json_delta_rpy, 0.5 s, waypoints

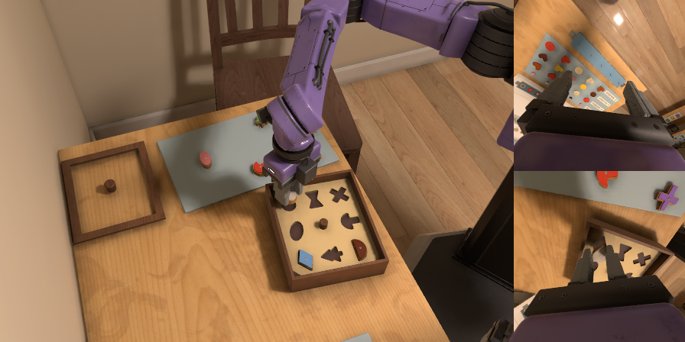R 423 -432 877, 0 0 -100, -98 19 0, 26. L 581 5 1028, 0 0 -100, 0 100 0, 94. Base. Camera 921 -141 1694, -49 -36 -80, -59 80 0

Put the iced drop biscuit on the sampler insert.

{"right": {"position": {"x": -0.4, "y": -0.9, "z": -26.5}, "rotation": {"roll": 0.0, "pitch": 0.0, "yaw": 0.5}, "grip": 0.22}, "base": {"forward": 0.2, "left": 0.0, "turn_left": 0.0}}
